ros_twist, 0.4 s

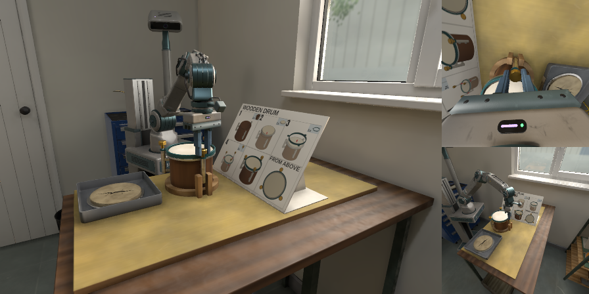R 617 -259 1029, 0 -1 -100, -10 -99 1, 24. Base. Camera 1157 -790 1252, -64 72 -27, 75 66 0

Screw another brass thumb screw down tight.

twist: {linear: {x: -0.001, y: 0.002, z: 0.000}, angular: {x: 0.01, y: -0.01, z: -0.01}}
gripper: {position: 0.036}
cmd_vel: {linear: {x: 0.000, y: 0.000}, angular: {z: 0.000}}
